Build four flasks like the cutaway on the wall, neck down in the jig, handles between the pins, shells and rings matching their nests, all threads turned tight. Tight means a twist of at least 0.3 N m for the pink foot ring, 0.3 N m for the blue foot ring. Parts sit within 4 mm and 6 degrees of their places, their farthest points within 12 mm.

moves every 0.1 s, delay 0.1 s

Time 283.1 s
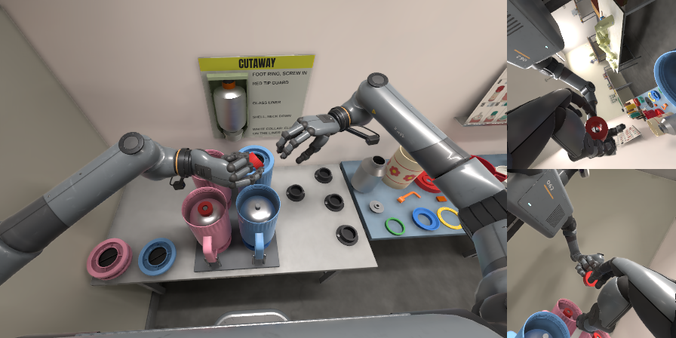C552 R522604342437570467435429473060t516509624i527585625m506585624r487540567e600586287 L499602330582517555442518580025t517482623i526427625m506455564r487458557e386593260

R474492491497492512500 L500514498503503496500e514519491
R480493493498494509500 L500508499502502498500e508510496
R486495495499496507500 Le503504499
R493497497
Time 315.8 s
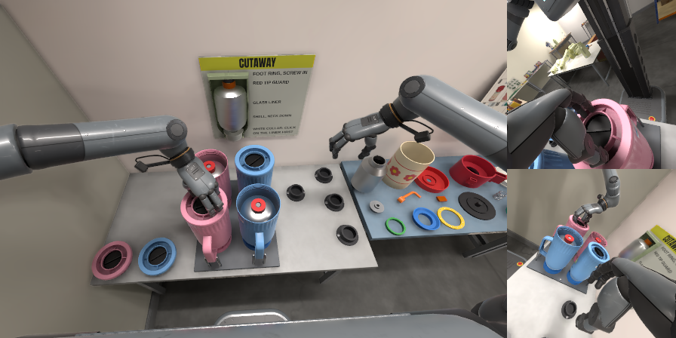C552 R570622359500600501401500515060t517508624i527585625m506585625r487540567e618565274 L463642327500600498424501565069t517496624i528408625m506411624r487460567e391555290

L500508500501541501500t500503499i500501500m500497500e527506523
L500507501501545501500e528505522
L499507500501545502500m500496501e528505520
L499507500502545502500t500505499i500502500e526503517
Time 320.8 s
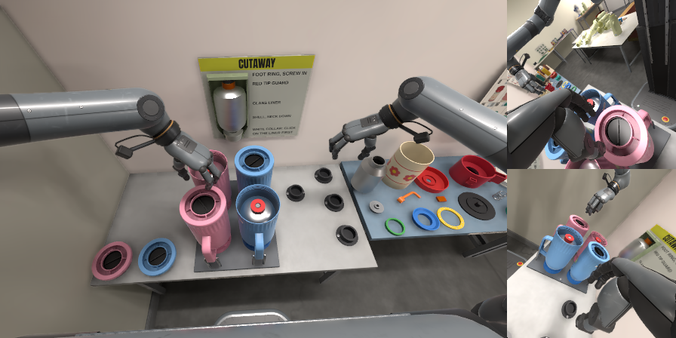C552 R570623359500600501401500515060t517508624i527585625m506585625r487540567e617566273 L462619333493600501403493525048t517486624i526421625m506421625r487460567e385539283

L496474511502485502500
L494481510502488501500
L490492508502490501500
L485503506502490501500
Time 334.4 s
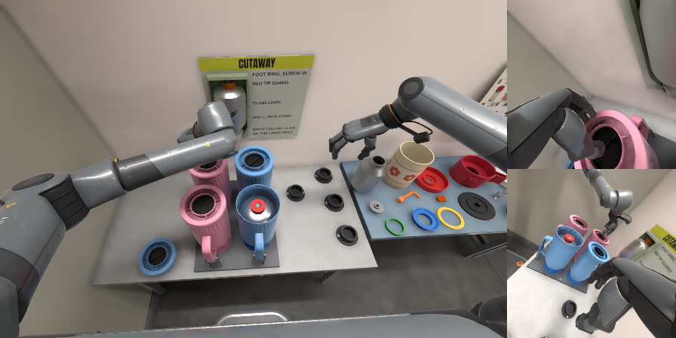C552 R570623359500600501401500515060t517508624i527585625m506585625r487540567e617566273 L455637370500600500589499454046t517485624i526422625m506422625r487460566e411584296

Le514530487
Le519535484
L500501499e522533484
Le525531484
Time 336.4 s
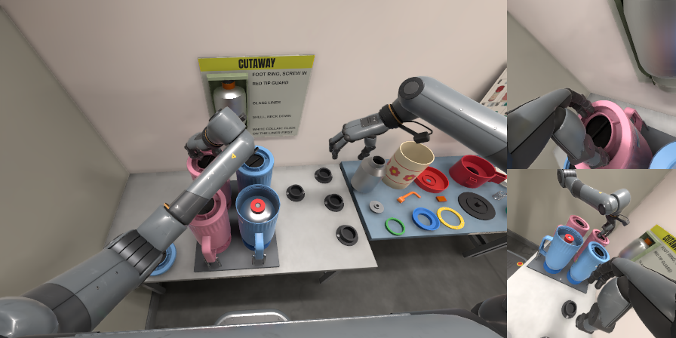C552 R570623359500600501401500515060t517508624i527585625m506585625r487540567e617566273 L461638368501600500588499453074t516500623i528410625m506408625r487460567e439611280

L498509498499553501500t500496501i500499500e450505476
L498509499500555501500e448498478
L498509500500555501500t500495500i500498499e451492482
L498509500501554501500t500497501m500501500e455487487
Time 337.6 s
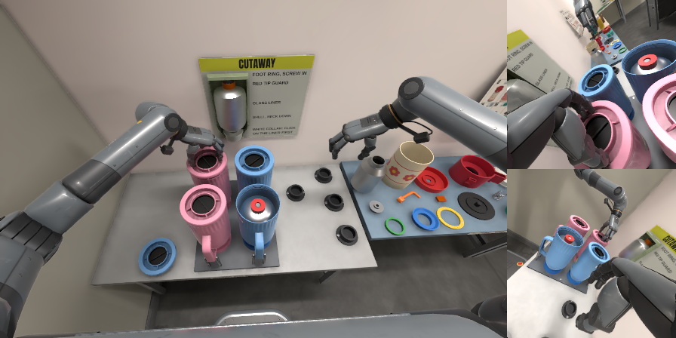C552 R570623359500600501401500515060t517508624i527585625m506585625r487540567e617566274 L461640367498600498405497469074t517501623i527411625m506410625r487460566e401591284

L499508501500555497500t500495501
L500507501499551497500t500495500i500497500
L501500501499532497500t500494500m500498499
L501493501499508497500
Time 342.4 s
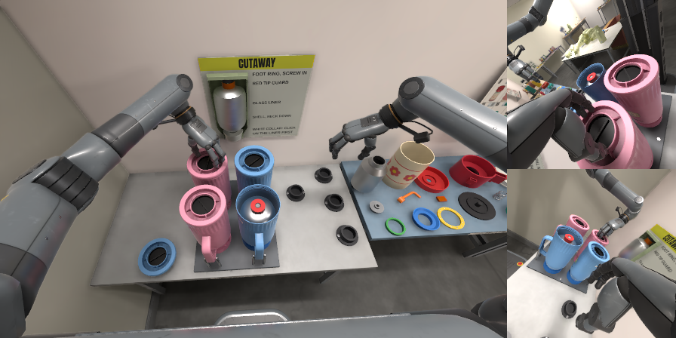C552 R570623359500600500401500515060t517508624i527585625m506585625r487540567e617565273 L460638367499600500410499544064t518489624i528409625m506409625r487460566e413580298

L498498497500446499500t499507499
R499500500 L499500498500447499500
R500501501 L501501500501448499500t500502500
L503500500501449499500
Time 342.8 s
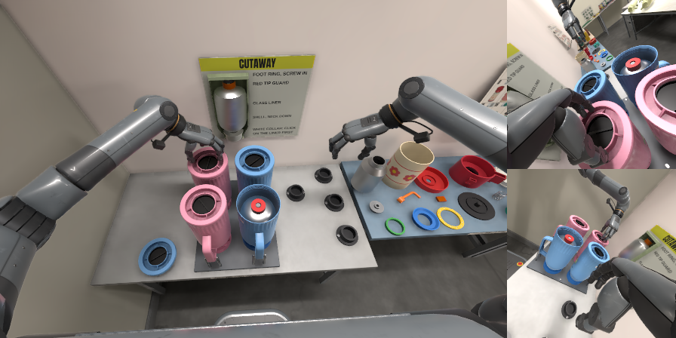C552 R570623359500600501401500515060t517508624i527585625m506585625r487540567e618566274 L460638367499600498406498467072t517497623i528409625m506409625r487460566e398587284

L504499499501449499500
R501500499 L502499499501448500500
L502500500501447501500
L502500500501446501500
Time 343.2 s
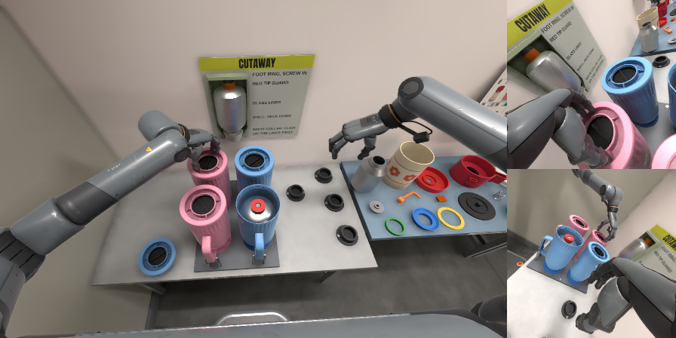C552 R570623359500600501401500515060t517508624i527585625m506585625r487540567e617566273 L461638367501600498455498411073t517498623i528409625m506409625r487460566e396595274

L502500501501446501500
L501509500501462501500
L501519500501484501500
L499519500500510501500
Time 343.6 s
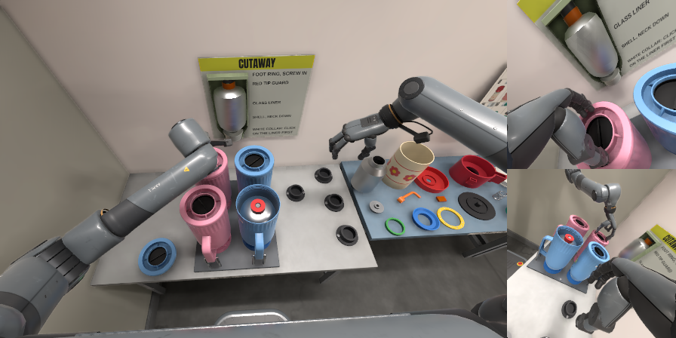C552 R570623359500600501401500515060t517508624i527585625m506585625r487540567e617566273 L461639367501600499525499403073t517498624i528409625m506409625r487460566e409605274

L498517498499533501500t501496501
L497517499500544501500t501495501e467482491
L497517500501547500500t502495501
L498517500501547500500t502494501m500498500
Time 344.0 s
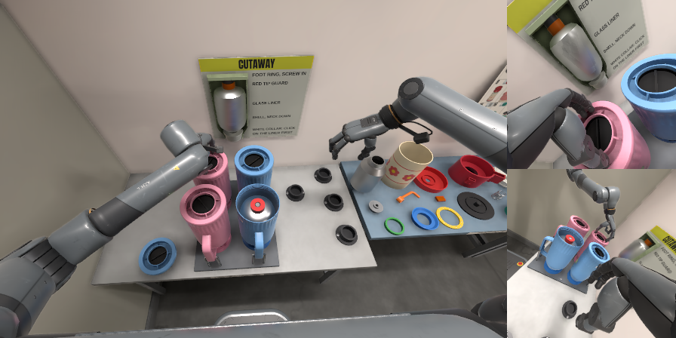C552 R570623359500600501401499515060t517508624i527585625m506585625r487540567e617566275 L461641368501600498488498401075t516502623i528410625m506410624r487460566e402601275

L498517499501547500500t502493501i500498500
L497517499501547499500t502492501
L497517500501547499500t502491501i500497500
L497517500501547498500m500498501e511492519
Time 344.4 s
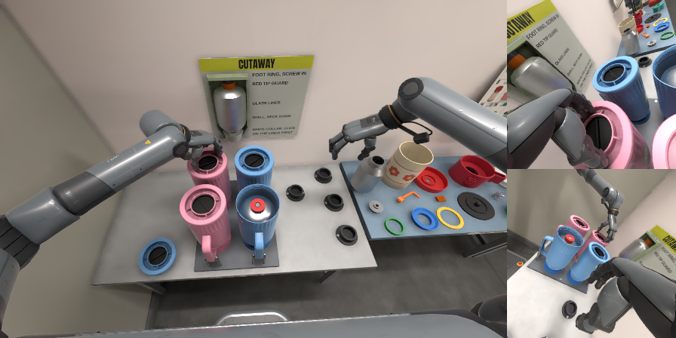C552 R570623359500600501401499515060t517508624i527585625m506585625r487540567e617566275 L461641368499600497427497432075t516501623i528410625m506409624r487460566e394587280

L498516500501547497500t502491501m500498501
L499516500501539496500t501491502
L499516500501527496500t500490501
L499516499500520496500t498490501m500497500
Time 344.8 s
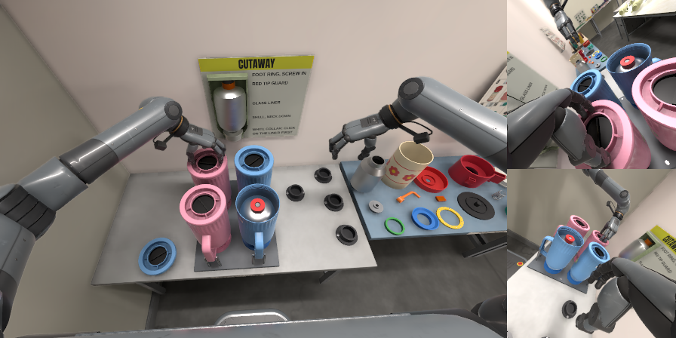C552 R570623359500600501401499515060t517508624i527585625m506585625r487540567e617566274 L460641368497600499401497489074t520500623i528408625m506410625r487460566e400582291

L499516499500518496500t496489501
L499516500500513496500m500497500
Lt494490500i500498499
hold
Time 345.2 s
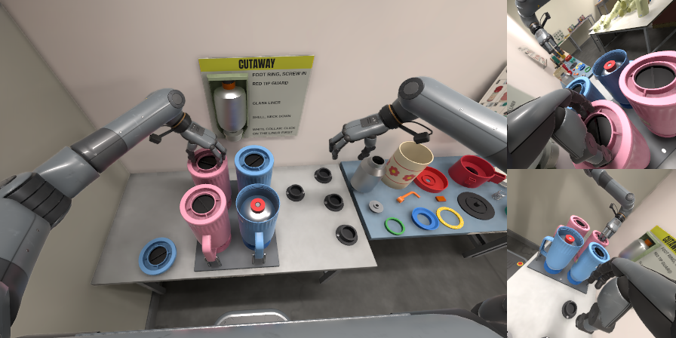C552 R570623359500600501401500515060t517508624i527585625m506585625r487540567e617566275 L460641368496600500401496512072t523498624i528409625m506409625r487460566e405581295

Lt492491500
Lt491490500
Lt490490500m500497499
Lt489490500
Lt488490500i500497500
Lt488490500
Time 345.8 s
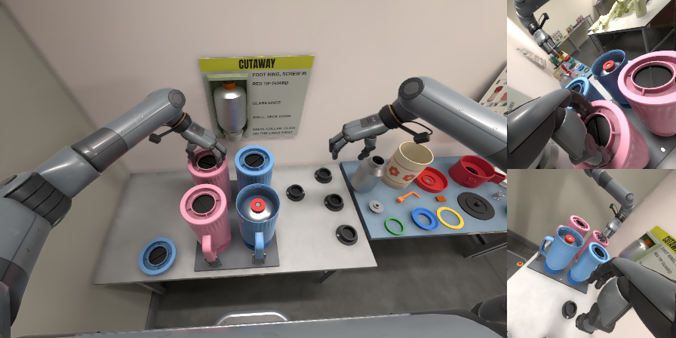C552 R570623359500600501401499515060t517508624i527585625m506585625r487540567e617566275 L460641368496600500401496512072t520498623i528410624m506408624r487460566e405581295

Lt488490500m500498500
Li500496500
Lt488490500i500495500
hold
L502513501499502495500t494494500m500499501
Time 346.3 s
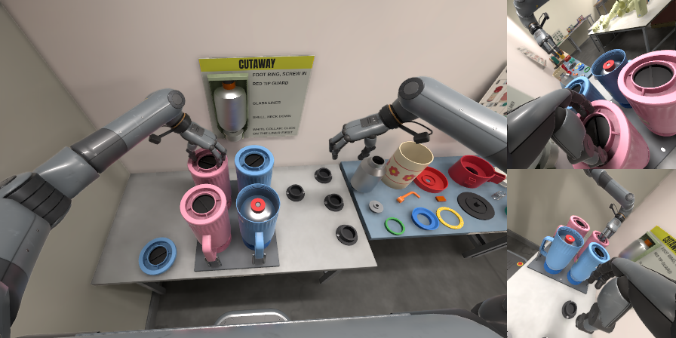C552 R570623359500600501401500515060t517508624i527585625m506585625r487540567e617566275 L460642368497600500401497512068t511492624i528408625m506407624r487460566e405581295

L500505500499498498500t502501500i500501500m500501501
R499499500 L498499498500496500500t503505500i500503500m500503502
R498499500 L497494498500497501500t504506500
L499488500500498500500t504506500m500503501
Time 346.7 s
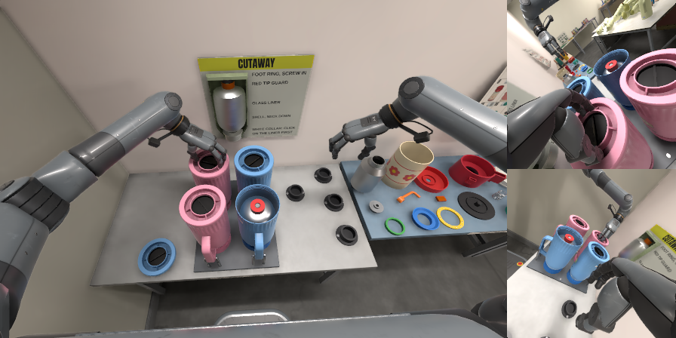C552 R570623359500600501401500515060t517508624i527585625m506585625r487540567e617566273 L460642367501600499400501509069t510493624i528408625m506407625r487460566e404582292

L501484501500499500500t506505500
L501486501t505503500
hold
R501500499 Lm500500499
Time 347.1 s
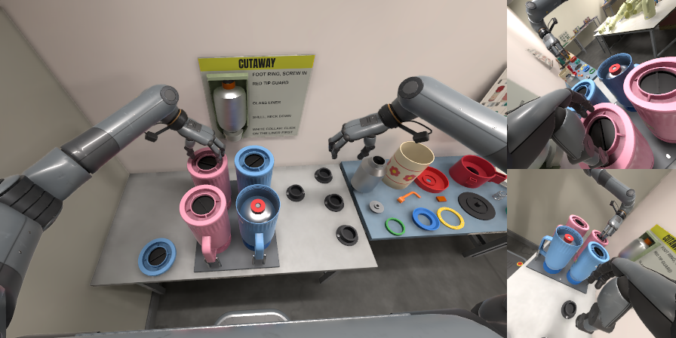C552 R570623359500600501401500515060t517508624i527585625m506585625r487540567e617566273 L460637367500600499400500507073t516498624i528409625m506409625r487460566e402581291

hold
hold
L501500500
hold
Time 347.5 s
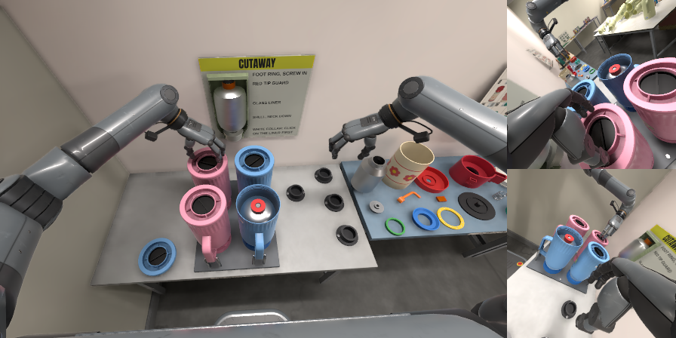C552 R570623359500600501401500515060t517508624i527585625m506585625r487540567e617566273 L460637367500600499400500507073t517498624i528409625m506409624r487460566e403580292

hold
Le506512498
R500500499 Le512522496
L500502499e514523495
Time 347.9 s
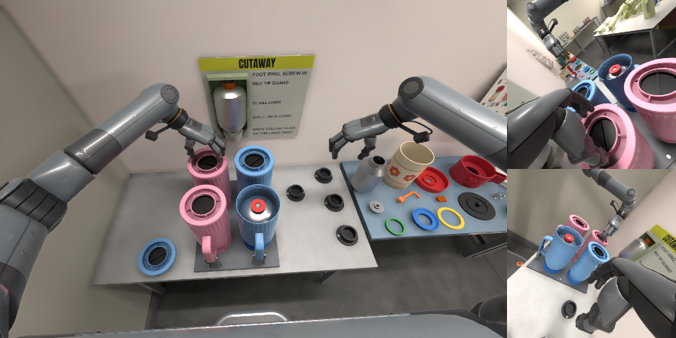C552 R570623359500600501401500515060t517508624i527585625m506585625r487540567e617566273 L461636367500600499400500508073t517498624i528409625m506409624r487460566e404582291

Le514520496
Le511514497
hold
hold
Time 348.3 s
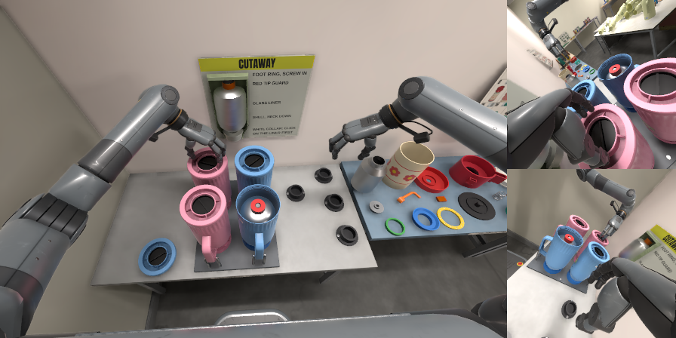C552 R570623359500600501401500515060t517508624i527585625m506585625r487540567e617566273 L461637367501600499400501507073t517498624i528409625m506409624r487460566e409591289

L494497493t500499500i500502500m500501500
L487494484500499500500t500494500i499507500m500507500
L479494473500498500500t500488500i499512500m500512500
L472495465500498500500t500496500i500501500m500503500
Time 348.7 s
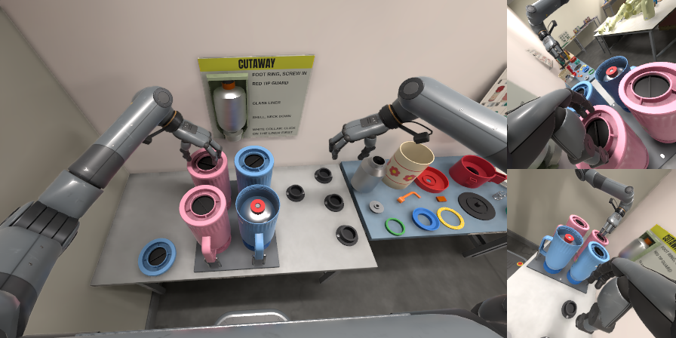C552 R570623359500600501401500515060t517508624i527585625m506585625r487540567e617566273 L457635362500600499400500506066t517495624i527413625m506413624r487460566e405592286

L468496460499497500500t500494500i500503500m500502500r500500499
L467498459499496500500t500499500i500502500m500502500r500500501
L467500459499496500500t500496500i500505500m500505500
L468501459499496500500t500499500i500501500m500501500r500500501
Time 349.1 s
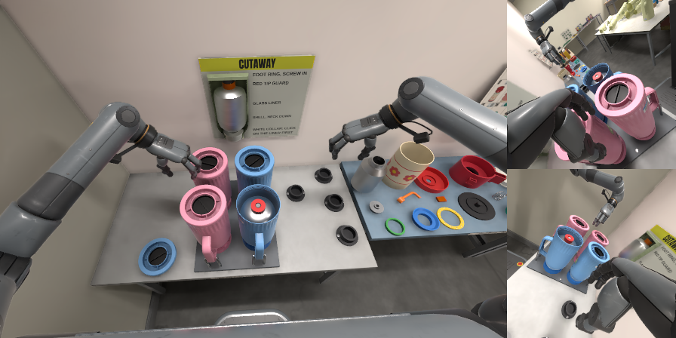C552 R570623359500600501401500515060t517508624i527585625m506585625r487540567e617566273 L443634345500600499400500501054t517489624i527418625m506418624r487460567e392594269

L468506459500496500500t501491500i500504500m500504500r500500498
L468514460500495500500t500499500i500502500m500501500r500500499
R500500500 L471523464499494500500t500496500i500503500m500503500
L475532469499494500500t500502500i500499500m500499500r500500501
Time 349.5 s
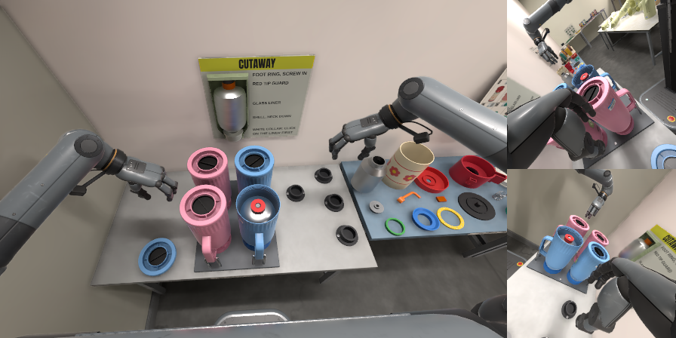C552 R570623359500600501401500515060t517508624i527585625m506585625r487540567e617566273 L429638328500600500400500494046t517484624i526421625m506421624r487460566e382592248

L480540475499493500500t500501500i500499500
L485546481499493500500i500499500m500499500
L489550487500492500500
L493552491500491500500
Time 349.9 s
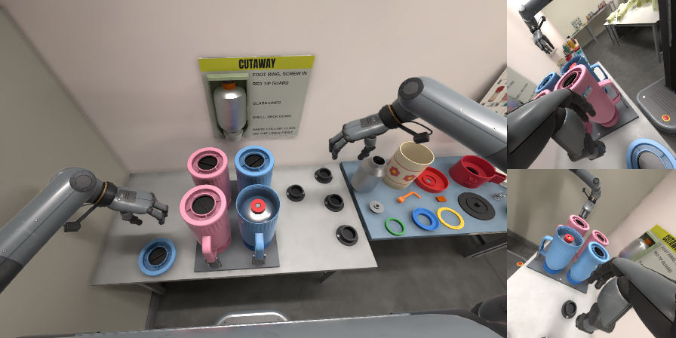C552 R570623359500600501401500515060t517508624i527585625m506585625r487540567e617566273 L421656318501600499401501483048t517485624i527421625m506420624r487460567e382594233

L496552495500490500500
L499552498500489501500
L500553500501487501500
L500552500501486501500
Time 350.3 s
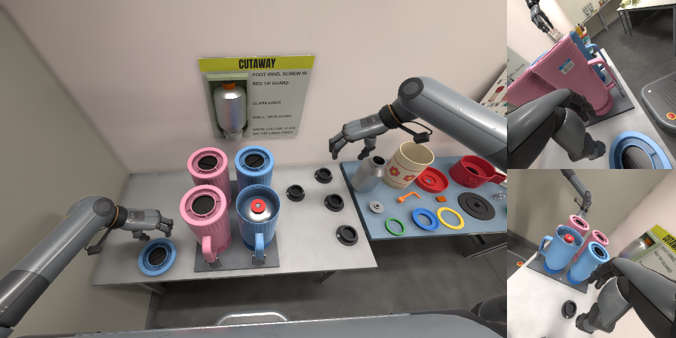C552 R570623359500600501401500515060t517508624i527585625m506585625r487540567e617566273 L420679316501600499405500468048t517485624i527421625m506420624r487460567e388601230

L500548499501486500500
L500543500500487500500
L500533500500490501500
L500521500501493501500
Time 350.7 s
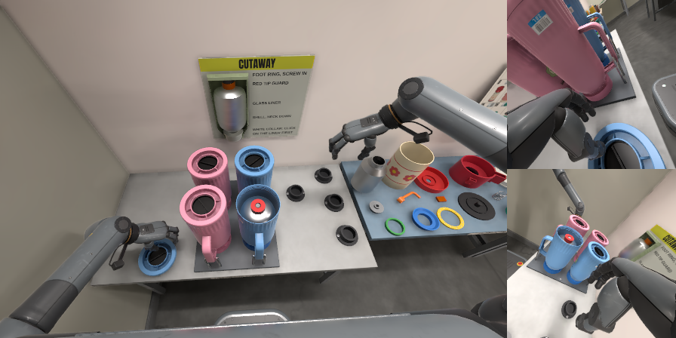C552 R570623359500600501401500515060t517508624i527585625m506585625r487540567e617566273 L420699316501600499414500449048t517485624i527421625m506420624r487460567e396608230

L500509500
L501502500500499500500
hold
L500500500
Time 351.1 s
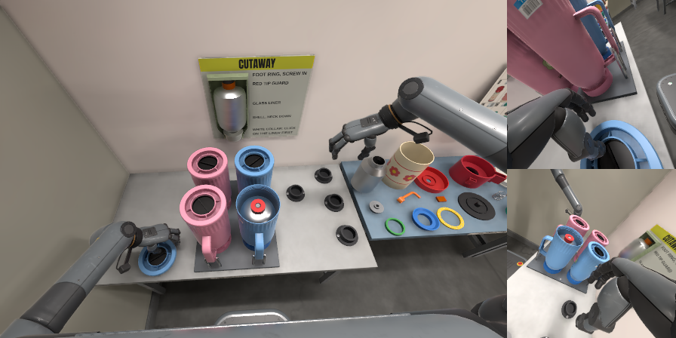C552 R570623359500600501401500515060t517508624i527585625m506585625r487540567e617566273 L420703316501600499416500445048t517485624i527421625m506420624r487460567e398610230

hold
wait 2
L502506494
L503512490
L503515492
